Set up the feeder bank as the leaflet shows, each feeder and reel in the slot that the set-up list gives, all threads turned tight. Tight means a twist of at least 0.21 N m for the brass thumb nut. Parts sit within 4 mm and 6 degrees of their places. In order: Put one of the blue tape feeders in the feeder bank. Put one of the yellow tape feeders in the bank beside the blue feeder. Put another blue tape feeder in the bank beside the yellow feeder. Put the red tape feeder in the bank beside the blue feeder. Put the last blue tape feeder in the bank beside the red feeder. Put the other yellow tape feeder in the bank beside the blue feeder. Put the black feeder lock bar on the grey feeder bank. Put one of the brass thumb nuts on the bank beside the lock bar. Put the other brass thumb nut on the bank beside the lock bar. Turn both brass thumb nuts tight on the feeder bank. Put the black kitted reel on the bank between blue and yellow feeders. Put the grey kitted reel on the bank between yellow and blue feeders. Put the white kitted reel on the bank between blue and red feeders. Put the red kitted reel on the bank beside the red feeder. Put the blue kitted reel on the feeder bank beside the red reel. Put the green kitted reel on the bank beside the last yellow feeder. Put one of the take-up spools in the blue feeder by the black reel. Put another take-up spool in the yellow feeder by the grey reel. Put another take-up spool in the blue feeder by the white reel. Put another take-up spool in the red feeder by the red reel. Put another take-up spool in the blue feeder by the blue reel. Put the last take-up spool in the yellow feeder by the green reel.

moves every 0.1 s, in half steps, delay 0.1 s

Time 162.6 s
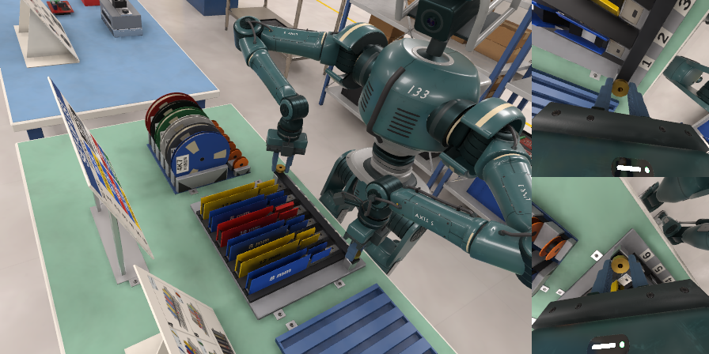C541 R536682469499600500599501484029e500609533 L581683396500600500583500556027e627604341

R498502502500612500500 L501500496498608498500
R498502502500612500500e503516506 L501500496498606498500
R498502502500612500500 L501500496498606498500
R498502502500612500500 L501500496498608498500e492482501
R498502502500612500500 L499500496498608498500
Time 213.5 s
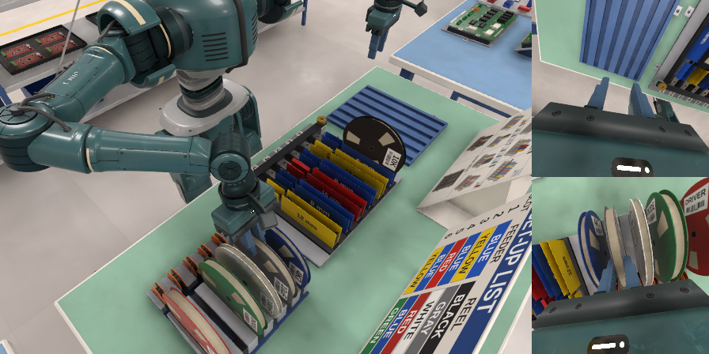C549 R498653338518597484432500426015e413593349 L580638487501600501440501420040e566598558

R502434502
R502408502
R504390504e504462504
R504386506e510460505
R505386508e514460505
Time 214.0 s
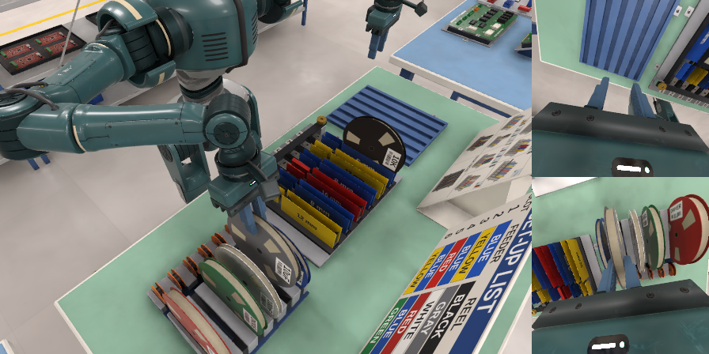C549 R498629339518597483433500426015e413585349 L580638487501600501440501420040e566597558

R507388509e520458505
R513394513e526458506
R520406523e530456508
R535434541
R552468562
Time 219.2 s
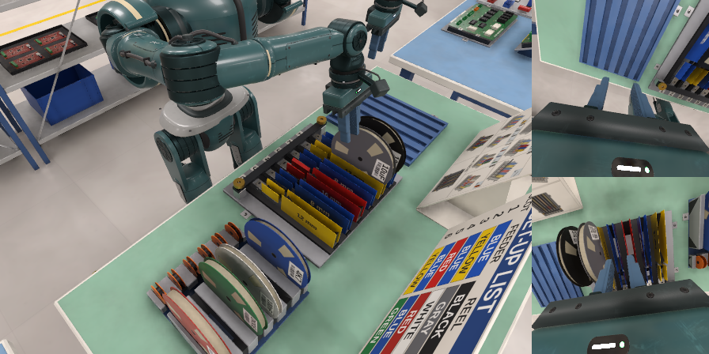C549 R544636392519597483433500426024e469575362 L580638487501600501440501420040e566598558

R424506413 L500500500
R424506411
R424506411
R424506411500502502500
R424506413e403514477
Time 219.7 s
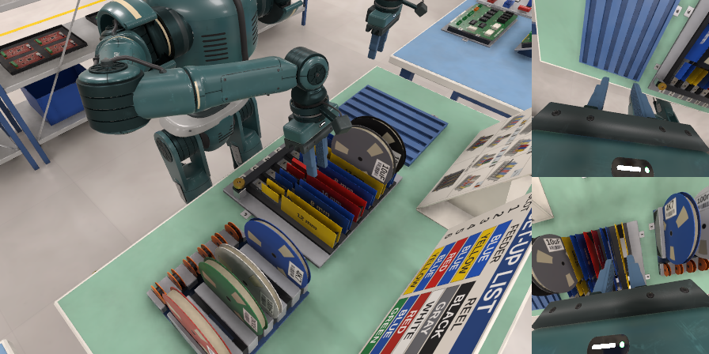C549 R524637369519597483433500426024e444579351 L580638486501600501440501420040e566598558

R424506411e405514485
R426506411e408516492
R424506411
R424506411
R424506413
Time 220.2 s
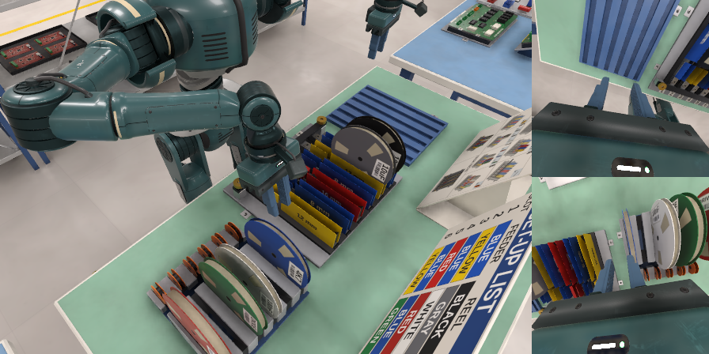C549 R504639346519597483433500426024e419584349 L580638487501600501440501420040e566597558

R428506417
R439504430
R455504449
R476502470
R491500487
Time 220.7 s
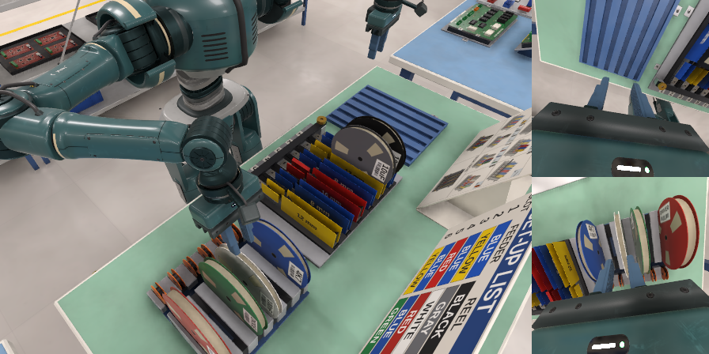C549 R491640330519597483433501426024e406589351 L580638487501600501440501420040e566597558

hold
hold
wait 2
R500522502500500502500
R502544502e504502498
R502556500
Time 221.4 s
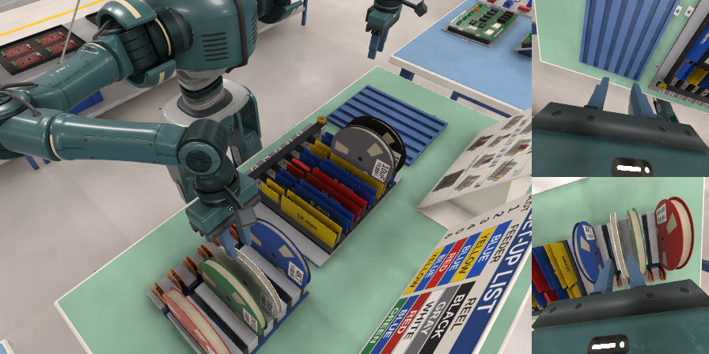C549 R491643330518597483432500426024e406589351 L580638487501600501440501420040e566597558

R502550500
R498540502
R500526500
hold
hold
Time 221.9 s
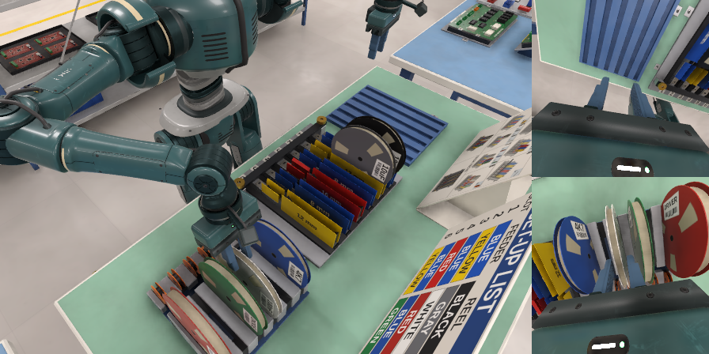C549 R491653330518597483432500426024e407591350 L580638487501600501440501420040e566597558

hold
R500500500500502500476
hold
hold
hold
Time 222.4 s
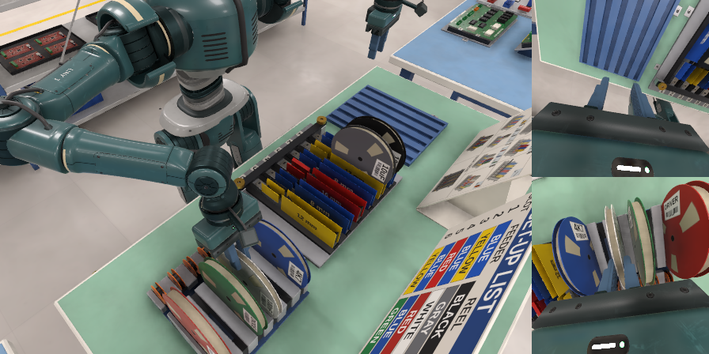C549 R491653330518597483432500427011e407591350 L580638487501600501440501420040e566597558

hold
hold
R500488500
R498464500
R502432502
R506406506
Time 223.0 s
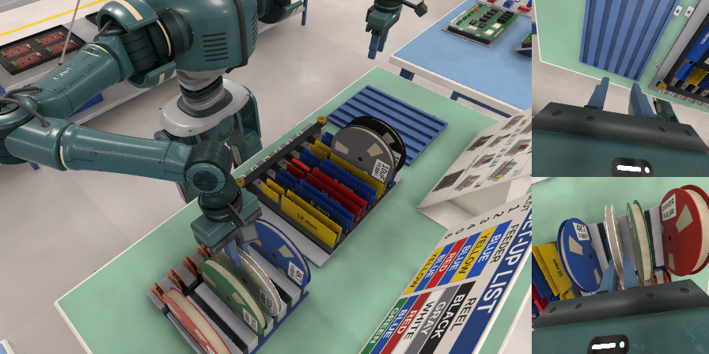C549 R491646330518597483432500427011e406590351 L580638486501600501440501420040e566597558

R511394515
R518392523e520462501
R526394530e526454502
R530394534e534452502
R531398538e538452505
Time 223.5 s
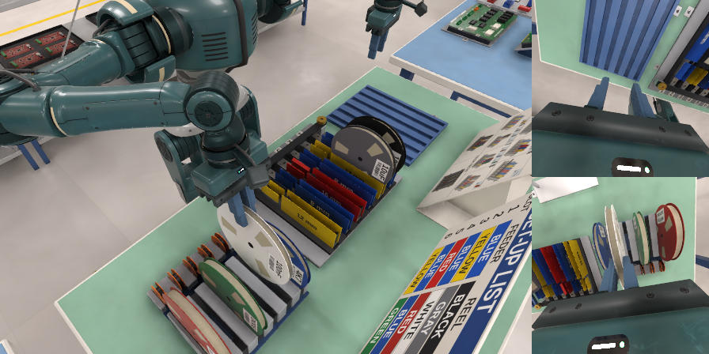C549 R496618336517597483432499427011e412580351 L580638486501600501440501420040e566597558

R535406541e542454507
R545428551e548458507
R558462566e556464506
R567496579e562472506
R570520583500498498500e566480507
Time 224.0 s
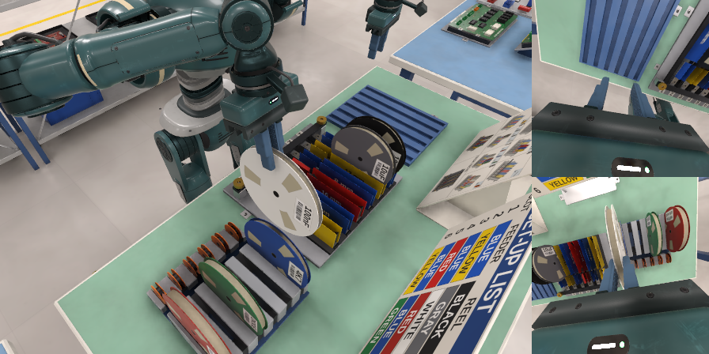C549 R508604352517597483432499427011e426569353 L580638487501600501440501420040e566597558

R568534583e570488507
R569538581e576490509
R568540583e581492514
R570540583e585492520
R568538583e586494526
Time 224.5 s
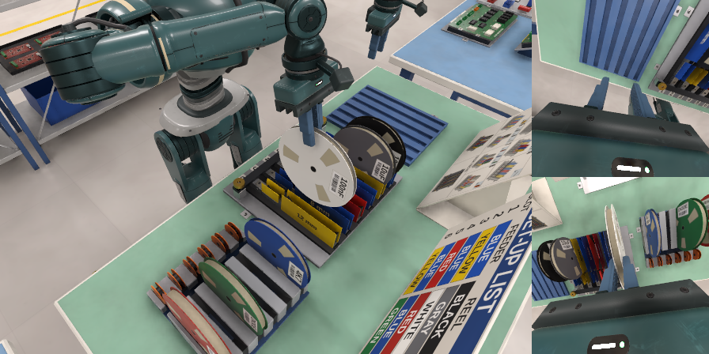C549 R526614373518597483432499427011e446566356 L580638486501600501440501420040e566597558

R569538581e588500530
R568538583e588502536
R568538583e589506542
R567538581e585508546
R563538577e579512550
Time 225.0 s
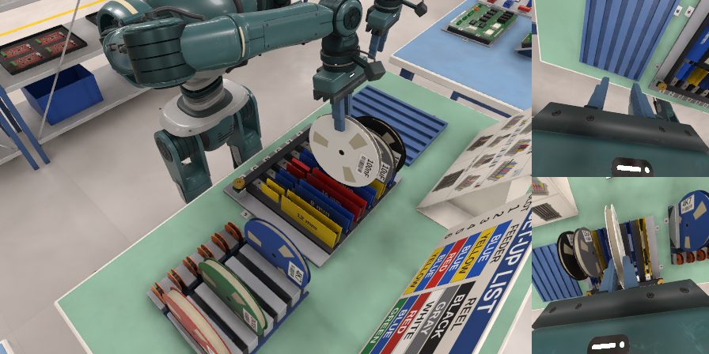C549 R544624394518597483432499427011e469567366 L580638487501600501440501420040e566597558

R550536560
R530532534
R511522511500500500500
R500512502
hold
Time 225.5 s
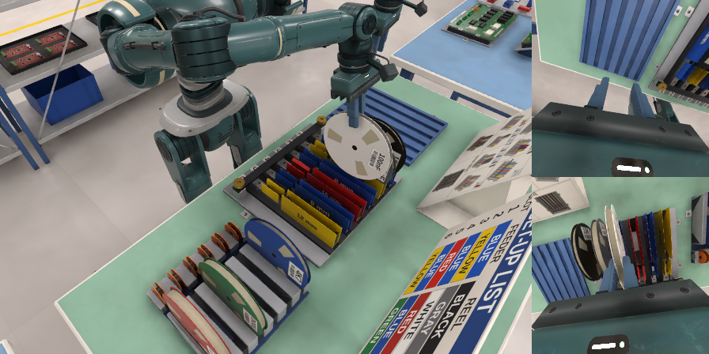C549 R551632403517597483432499427011e478570372 L580638486501600501440501420040e566598558

R500498500
hold
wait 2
R500514498500500498500
R500528494
R498542494500498498500
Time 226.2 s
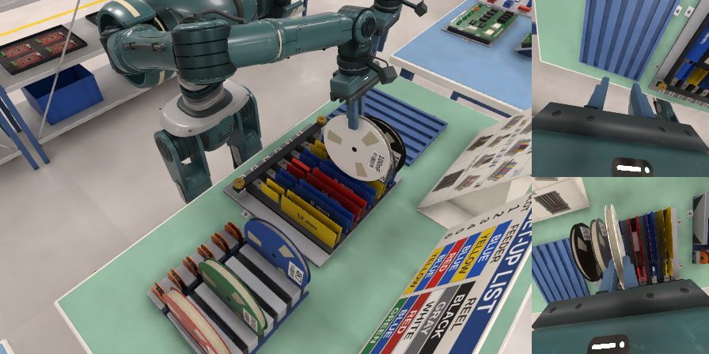C549 R551634402518597483432500427011e478572371 L580638487501600501440501420040e566598558

R498546498
R500554500
R500556500
R500548500
R500532500
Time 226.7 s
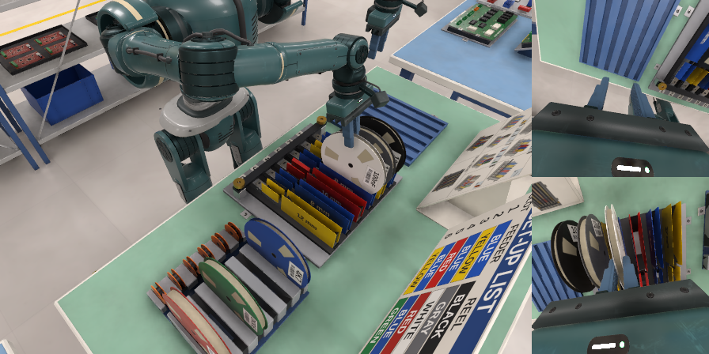C549 R551648402519597483433500426011e480578369 L580638487501600501440501420040e566598558

R500514500
hold
hold
R500500500
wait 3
R500500498500500500510
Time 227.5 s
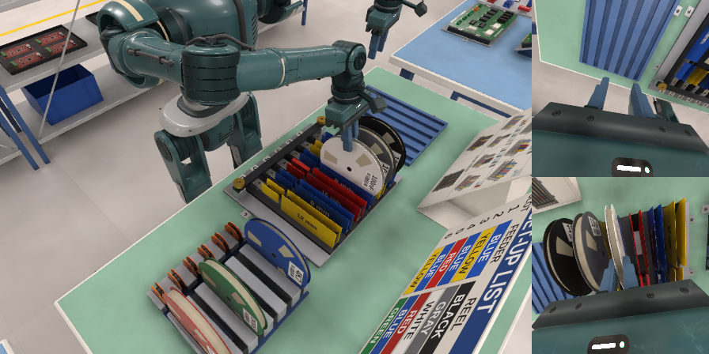C549 R551649402519597483433500426011e480579369 L580638487501600501440501420040e566598558

R500500498500500500509
hold
hold
hold
R500480500
R498456498500500500511
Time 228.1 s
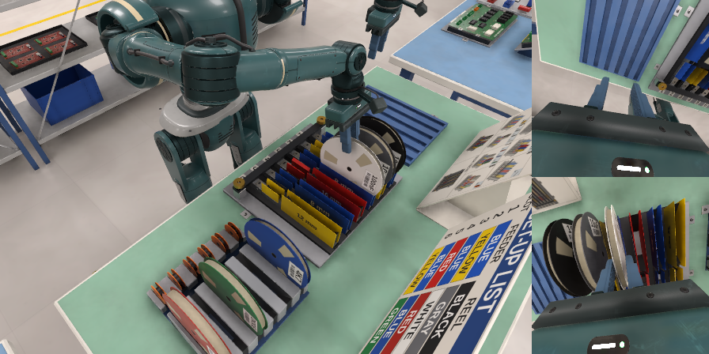C549 R551648402519597483433500426020e480578369 L580638487501600501440501420040e566598558

R487440485
R474442470
R455460449
R441480432
R429496419
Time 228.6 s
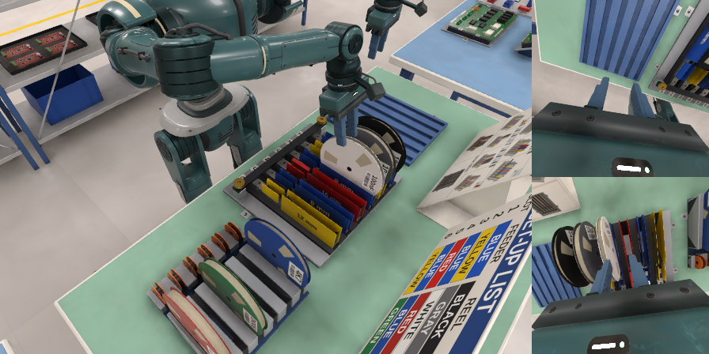C549 R543636392519597483433500426031e468573362 L580638487501600501440501420040e566598558

R428502415
R428506415e407506457
R426506415e406508465
R426506415e404512471
R426504415
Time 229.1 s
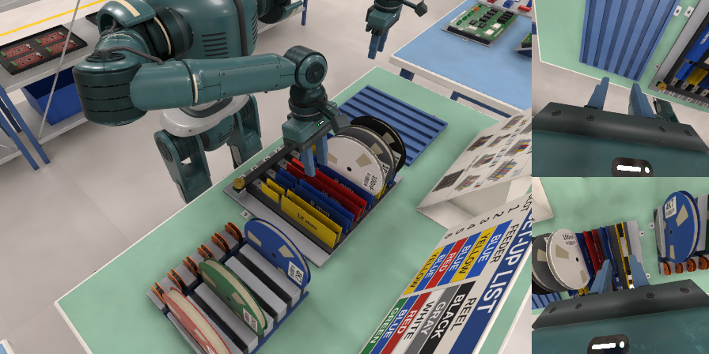C549 R524637370519597483433501426031e443576352 L580638487501600501440501420040e566598558

R426504415
R426504415500502502500
R426506415
R426506415
R426506415e421520507
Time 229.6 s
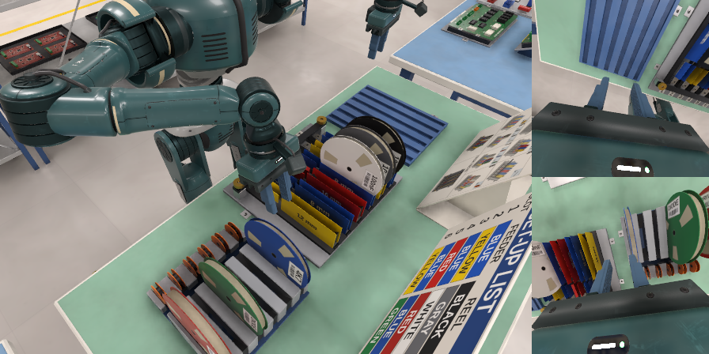C549 R504638348519597484432501426031e419582349 L580638487501600501440501420040e566598558

R426504413
R428504415
R426506415
R426504415
R426504415
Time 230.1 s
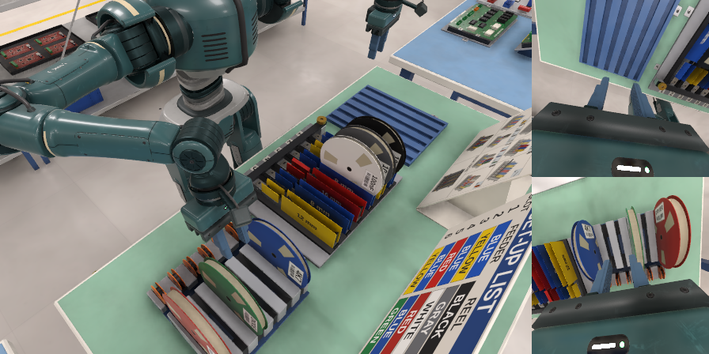C549 R485639325519597484432501426031e401589352 L580638487501600501440501420040e566598558

R429504419
R433504423
R446504438
R463502457e490498505
R481502479
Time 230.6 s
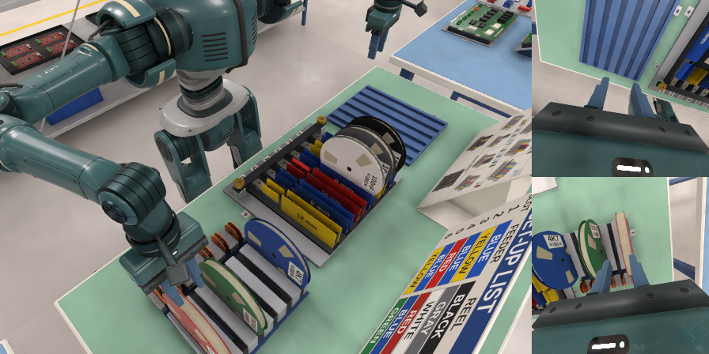C549 R470640308519597484432501426031e395592355 L580638486501600501440501420040e566597558

hold
R498500500500500502500
R500500500
hold
hold
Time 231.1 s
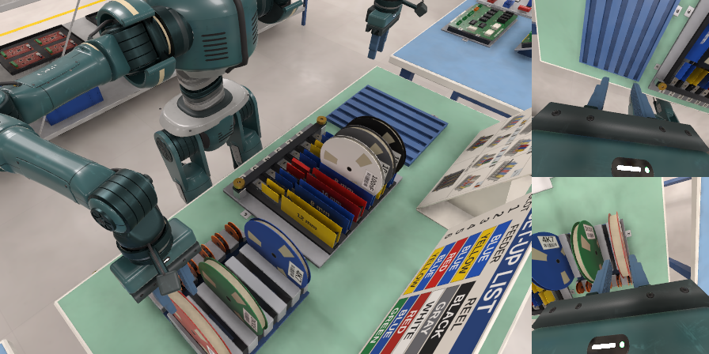C549 R469640307519597484432501426031e395591355 L580638487501600501440501420040e566597558

hold
R502520500
R502542502498502500500
R502554502
R500552500
R500538498
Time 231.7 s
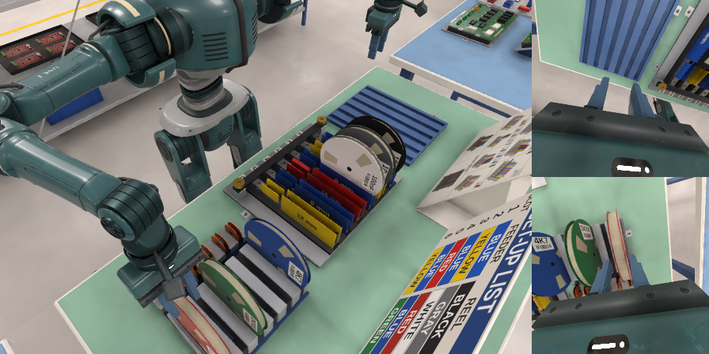C549 R470648307519597483432500427031e395593355 L580638487501600501440501420040e566597558

R500522500
R500510500
hold
R500500500
R500500500500500500469
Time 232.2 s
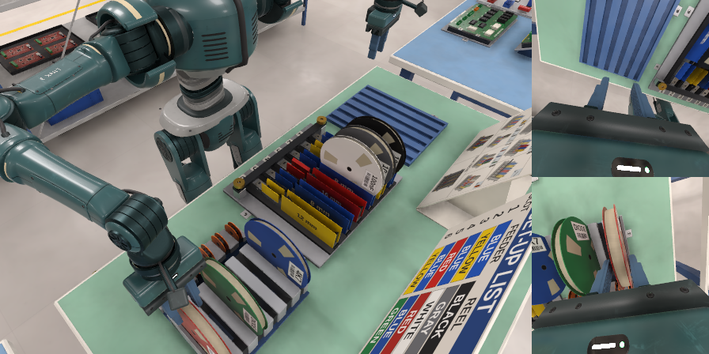C549 R470653307519597483432500427031e395594355 L580638487501600501440501420040e566597558

hold
hold
hold
R500496500
R500476500
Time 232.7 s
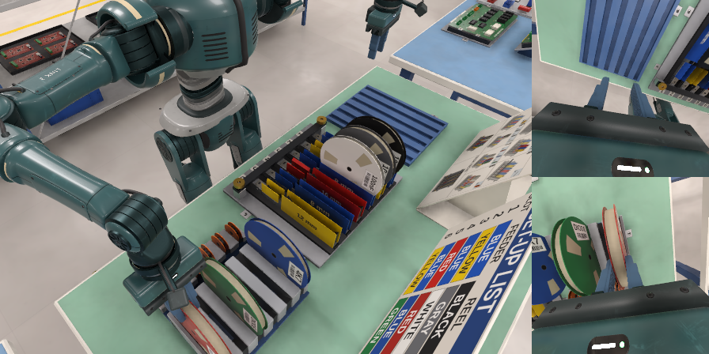C549 R470653307519597483432500427019e395594355 L580638487501600501440501420040e566597558

R502450502
R504418504
R507400509
R515390515
R521392521e514464499
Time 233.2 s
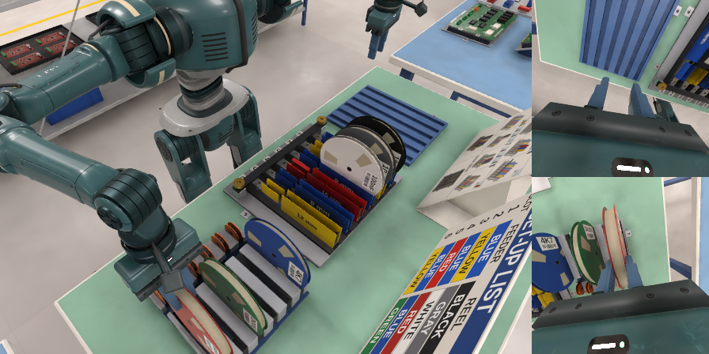C549 R471635308518597483432500427019e396590355 L580638486501600501440501420040e566597558

R526392528
R528394534
R533404540
R539418545
R548442555
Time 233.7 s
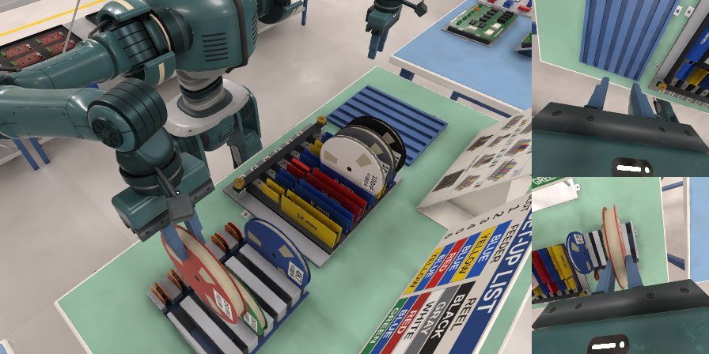C549 R477609317518597483432500427019e403580354 L580638486501600501440501420040e566598558

R560464566
R567484577e536470499
R570494583e542468499
R572496587e548470499
R574498587e556472500
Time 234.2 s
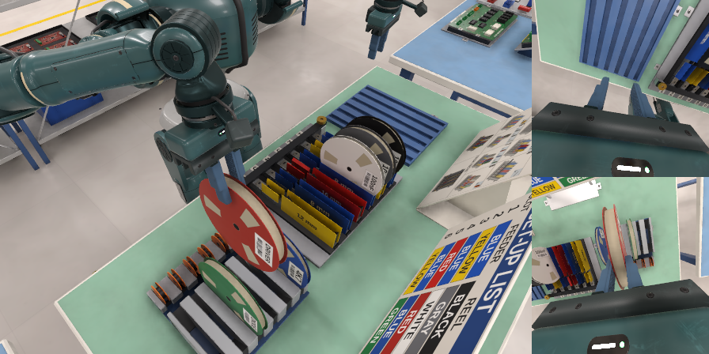C549 R493603336518597482432499427019e414572353 L580638486501600501440501420040e566598558

R572504585e560472502
R572512583e562474502
R571522581e566480505
R569532581e568484507
R567540579e572488509
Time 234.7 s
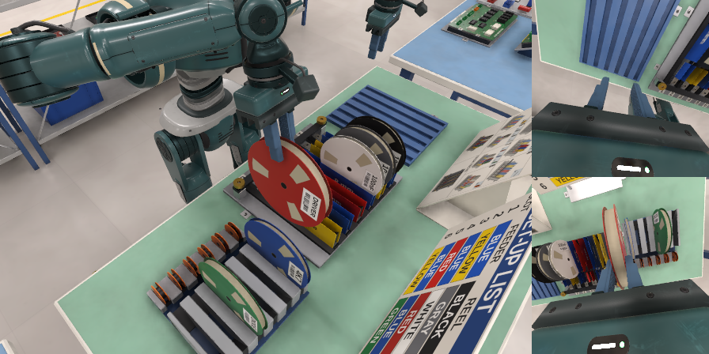C549 R512607358518597482432499427019e431566354 L580638487501600501440501420040e566598558

R565542577500498498500e573492511
R565546577e577496513
R565546579e581496520
R567546579e586498526
R565546577
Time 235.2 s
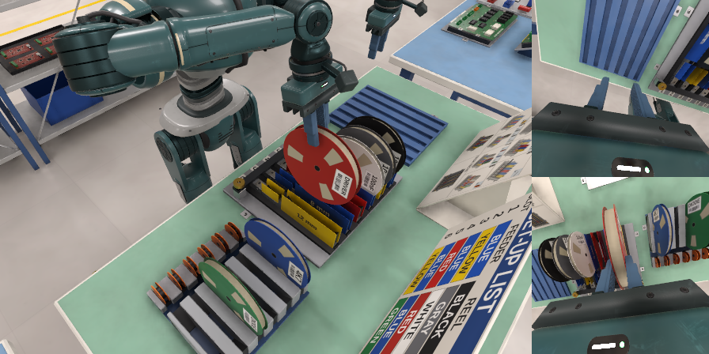C549 R529619378518597482432499427019e452565358 L580638486501600501440501420040e566598558

R561544572
R556542566
R537536545
R517530521
R504516504
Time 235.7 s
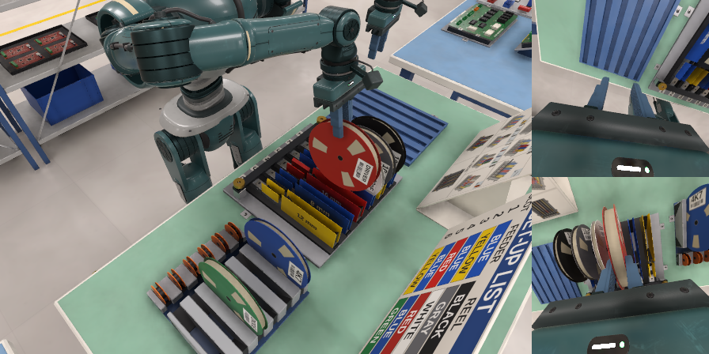C549 R542630393518597482432499427019e468568365 L580638487501600501440501420040e566598558

hold
hold
hold
hold
hold
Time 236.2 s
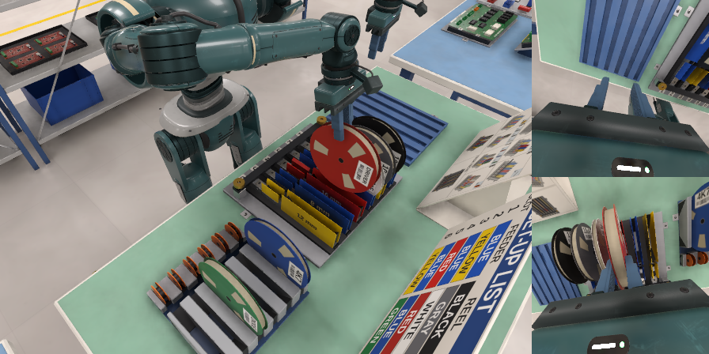C549 R543632394518597483432500427019e468569365 L580638486501600501440501420040e566598558

R500512496
R502526494
R500540494502500500500
R500546498
R500554500500500500500e510518499
R500556500
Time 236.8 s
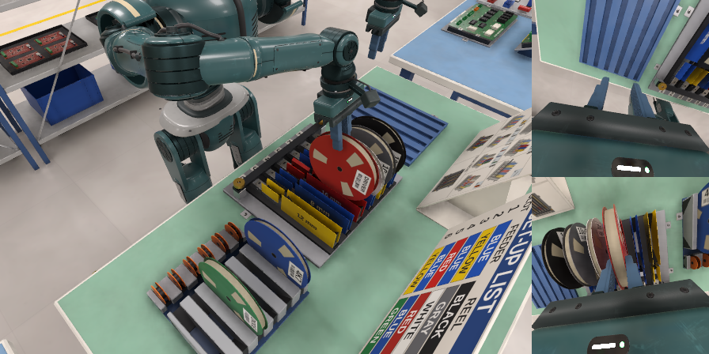C549 R543641393518597484432500427019e470573363 L580638486501600501440501420040e566598558

R500546500
R498530500
R498514500
hold
R502504498
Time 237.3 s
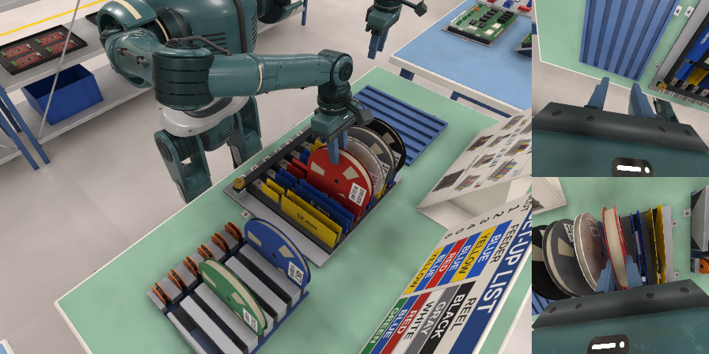C549 R543649393518597483432500427019e471576363 L580638487501600501440501420040e566598558

hold
R500500500
hold
hold
hold
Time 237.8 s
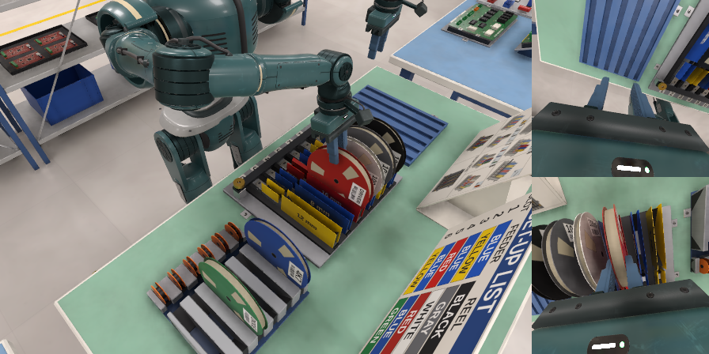C549 R543649393518597483432500427019e471576363 L580638487501600501440501420040e566598558

R500498500
hold
hold
hold
R500498500500500500510
R500500500500500500509
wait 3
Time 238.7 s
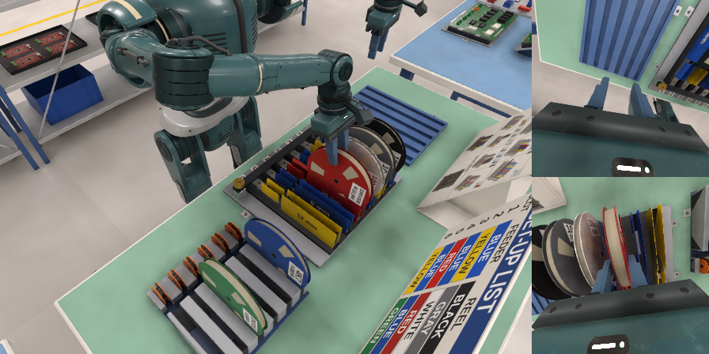C549 R543649393518597483432500427028e471576363 L580638487501600501440501420040e566598558

R500486500
R500464498500500500495
R493446487
R482442475
R467454458
R452476441
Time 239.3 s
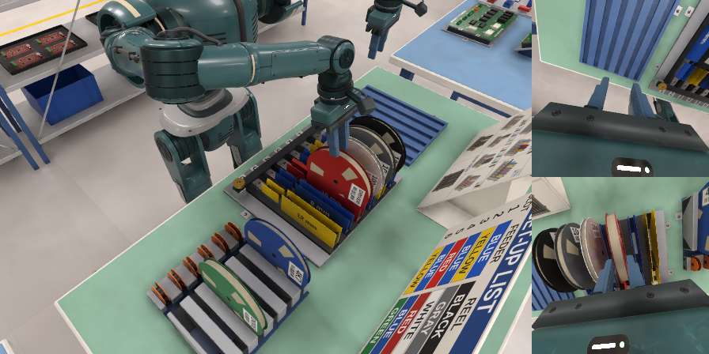C549 R540638390519597483432500427023e464571361 L580638487501600501440501420040e566598558

R441496428
R435506419e416508464
R434508417e414510470
R436508417e414514474
R435508419
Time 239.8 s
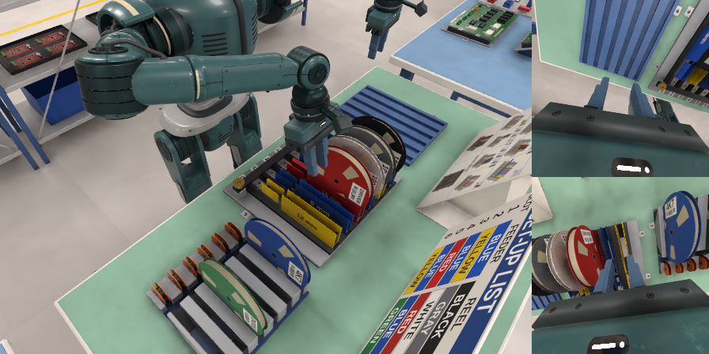C549 R525637370519597483432500426023e442574352 L580638487501600501440501420040e566598558

R433510419
R433510419
R439508424
R452506439
R465506457
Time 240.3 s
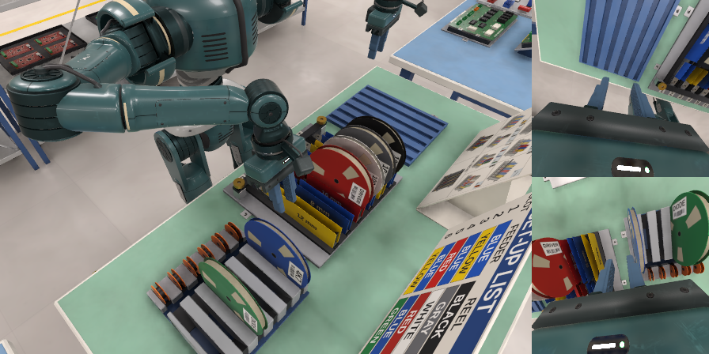C549 R508639350519597484432501426023e422580349 L580638486501600501440501420040e566598558

R480502477
hold
hold
R502500500
hold
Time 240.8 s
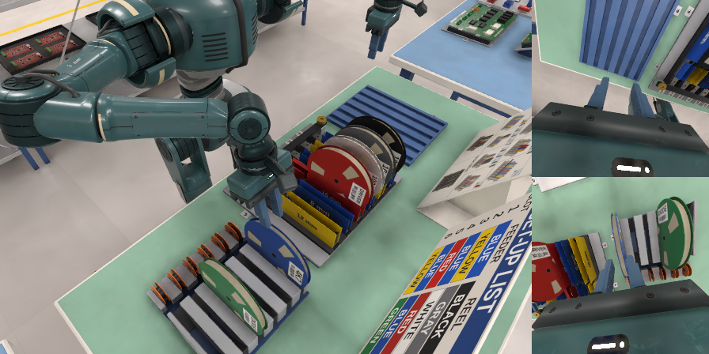C549 R505640345519597484432501426023e419581349 L580638487501600501440501420040e566598558

hold
R500504500
R500522500498500502500e504496500
R500542500
R500554500
